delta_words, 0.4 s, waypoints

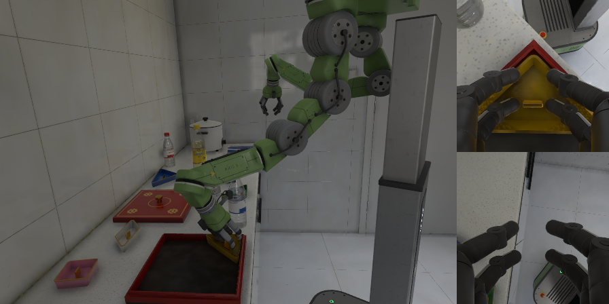R 209 190 1491, -2 91 42, 100 0 3, 27, tips 18 -22 146, 18 22 146, -18 22 146, -18 -22 146. L -22 493 801, 39 87 30, 62 -1 -78, 27, tips 18 21 146, 18 -22 147, -18 -22 146, -18 22 146. Base. Camera 538, -1 26 97, 100 6 0

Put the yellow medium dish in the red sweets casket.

R right 1 tipaway 0t500500500i500500500m500500500r500500500 L up 40 tipnear 1 cw 6 tipleft 2 open 1t500501500i500499500m500500500r500500500 B500500500
